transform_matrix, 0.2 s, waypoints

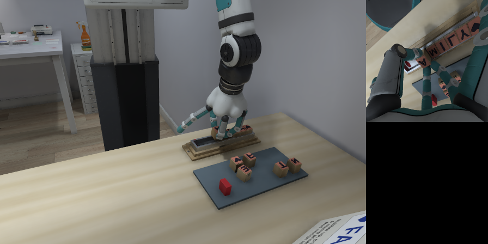R 473 239 64, -19 2 -98, 96 20 -18, 22, tips 0 -29 147, 111 -36 130, 8 12 147, -9 11 146, -111 -36 130. Camera 995 -22 441, -82 23 -52, 25 97 4
matrix: -0.198 0.961 -0.191 0.473 0.979 0.205 0.015 0.239 0.054 -0.184 -0.981 0.064; gripper: 0.022; thumb: 0.000 -0.029 0.147; index: 0.111 -0.036 0.130; middle: 0.008 0.012 0.147; ring: -0.009 0.011 0.146; little: -0.111 -0.036 0.130

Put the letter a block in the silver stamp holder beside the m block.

matrix: -0.198 0.963 -0.183 0.474 0.979 0.205 0.020 0.240 0.056 -0.175 -0.983 0.060; gripper: 0.008; thumb: 0.000 -0.025 0.145; index: 0.112 -0.036 0.129; middle: 0.007 0.008 0.146; ring: -0.008 0.009 0.145; little: -0.112 -0.036 0.129
